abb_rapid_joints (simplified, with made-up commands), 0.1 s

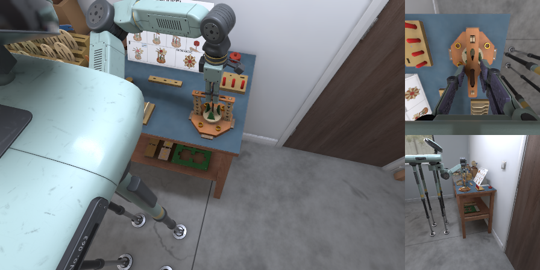R joints -23 112 65 119 59 99 -13, 487 -251 1008, 0 -1 -100, -100 1 0, 32. Torso joints 610. Base. Camera 11 -328 1541, 50 12 -86, 24 -97 0
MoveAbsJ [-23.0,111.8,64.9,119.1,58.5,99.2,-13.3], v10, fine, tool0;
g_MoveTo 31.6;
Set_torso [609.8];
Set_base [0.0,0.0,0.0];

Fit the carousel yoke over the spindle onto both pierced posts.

MoveAbsJ [-22.9,111.4,65.7,119.5,59.1,98.7,-13.3], v40, fine, tool0;
g_MoveTo 23.5;
Set_base [-0.3,-0.2,0.0];
